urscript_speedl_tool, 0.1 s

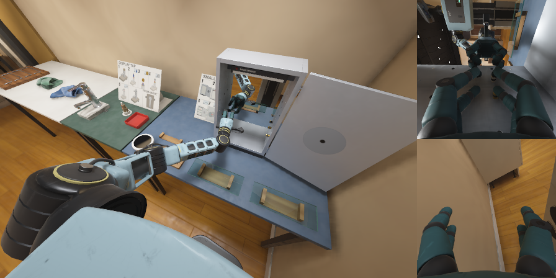R 141 864 -308, -25 40 -88, -78 46 43, 112, tips 19 -66 131, 19 66 131, -19 66 131, -19 -66 131. L 115 495 611, 27 1 96, 0 100 -1, 22, tips 19 19 131, 19 -19 131, -19 -19 131, -19 21 131. Base. Camera 1479, 0 76 65, 100 0 0

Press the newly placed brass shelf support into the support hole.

speedl(in_tool([0.000, 0.000, 0.000, 0.00, 0.00, 0.00]), a=5) # right
rq_move(0) # right
set_thumb([0.000, 0.000, 0.000]) # right
set_index([0.000, 0.000, 0.000]) # right
set_middle([0.000, 0.000, 0.000]) # right
set_ring([0.000, 0.000, 0.000]) # right
speedl(in_tool([-0.024, -0.002, 0.006, 0.00, 0.00, 0.00]), a=5) # left
rq_move(205) # left
set_thumb([0.000, 0.000, 0.000]) # left
set_index([0.000, 0.000, 0.000]) # left
set_middle([0.000, 0.000, 0.000]) # left
set_ring([0.000, 0.000, 0.000]) # left
set_base([0.000, -0.003, -0.01])
